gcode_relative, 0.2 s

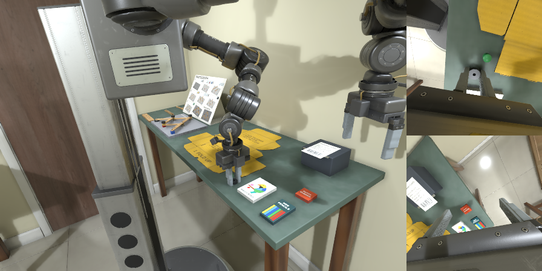R 552 -212 1000, 0 0 -100, 0 -100 0, 110. L 261 -17 813, 0 0 -100, 93 37 0, 23. Base. Camera 112 -646 1261, 8 92 -38, 99 -13 -10

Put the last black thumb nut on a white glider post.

T2 G91 G1 X-0.1 Y0.6 Z18.8 A0.0 B0.0 C0.0 S0.5
